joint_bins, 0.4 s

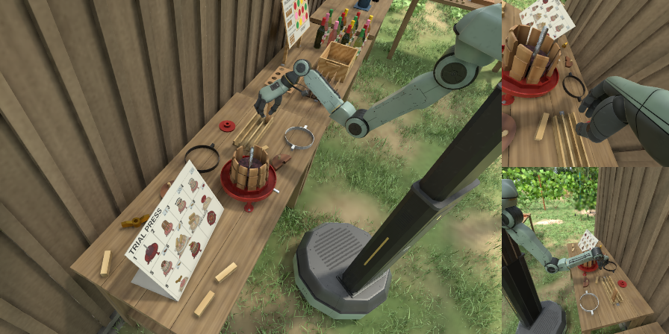R joints -20 24 93 30 -88 -52, 601 308 236, 10 3 -99, 22 97 6, 22, tips 19 35 149, 31 77 150, 8 76 150, -14 48 79. Torso joints 783. Base. Camera -304 1028 1158, 53 -39 -75, -51 -85 8

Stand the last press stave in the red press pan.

141 129 122 103 153 157 49 128 128 128 128 128 128 128 128 128 128 128 128 128 128 128 128
